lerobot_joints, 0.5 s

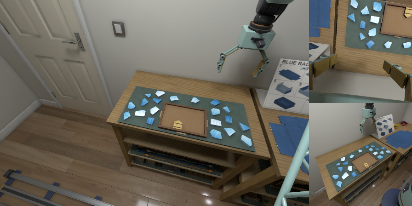R joints 4 33 94 0 53 -4, 820 -59 205, 0 0 -100, 0 100 0, 176. Torso joints 65. Camera 58 230 674, 66 17 -73, 25 -97 0
{"j1.pos": 4.3, "j2.pos": 32.9, "j3.pos": 94.5, "j4.pos": 0.0, "j5.pos": 52.7, "j6.pos": -4.3, "grip.pos": 100, "t1.pos": 65.3}

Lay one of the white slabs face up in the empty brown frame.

{"j1.pos": 3.4, "j2.pos": 25.3, "j3.pos": 112.8, "j4.pos": 0.0, "j5.pos": 41.9, "j6.pos": -3.4, "grip.pos": 100, "t1.pos": 65.3}
